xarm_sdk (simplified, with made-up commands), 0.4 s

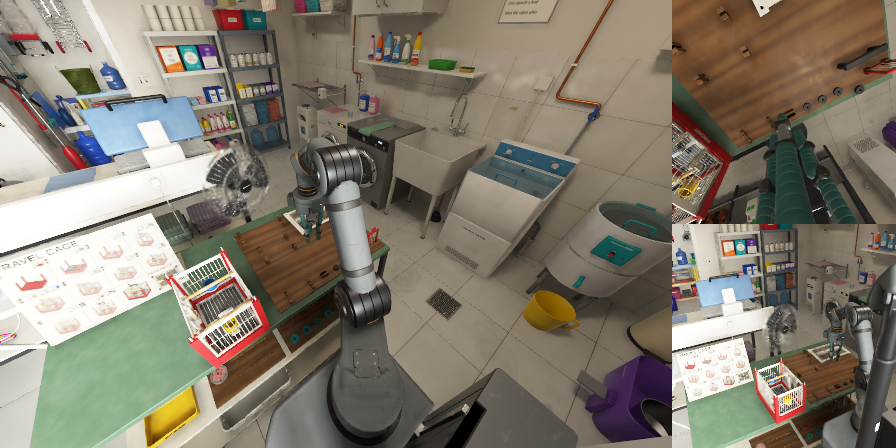R 537 -190 202, -1 1 -100, 25 -97 -1, 30. Base. Camera 6 117 798, 59 -47 -66, -62 -78 0
arm.set_servo_cartesian([537.4, -190.5, 201.9, -179.5, 0.3, 14.2])
arm.set_gripper_position(199)
base.move(0.0, 0.0, 0.0)

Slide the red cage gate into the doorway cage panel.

arm.set_servo_cartesian([521.1, -287.9, 184.2, -179.8, 0.1, 9.1])
base.move(0.0, -0.1, 0.0)
